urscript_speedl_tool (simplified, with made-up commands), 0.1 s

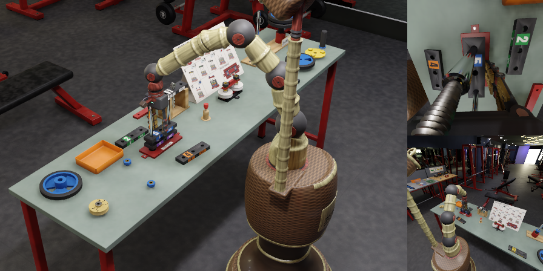R -183 1374 2031, 4 100 -3, -80 5 59, 50. Base. Camera 1463, 1 57 82, 100 -1 0

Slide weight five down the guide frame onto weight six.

speedl(in_tool([-0.006, -0.007, 0.048, 0.00, 0.00, 0.00]), a=5)
rq_move(180)
set_base([0.000, 0.000, 0.00])
